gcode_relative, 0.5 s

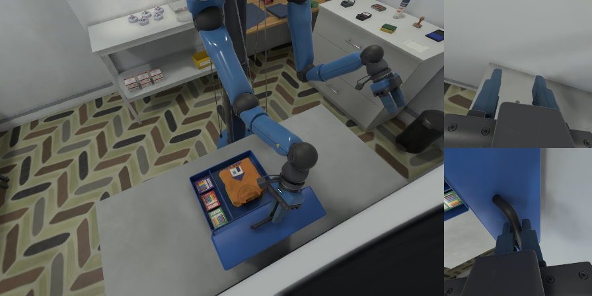R 763 -352 1164, 28 -45 -85, 94 -4 34, 14. L 651 299 1198, 82 8 -57, 10 -100 0, 46. Base. Camera 862 -534 1823, -52 20 -83, 46 88 -8

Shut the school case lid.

T1 G91 G1 X0.4 Y0.2 Z0.0 A0.2 B0.0 C-0.3 S8.9
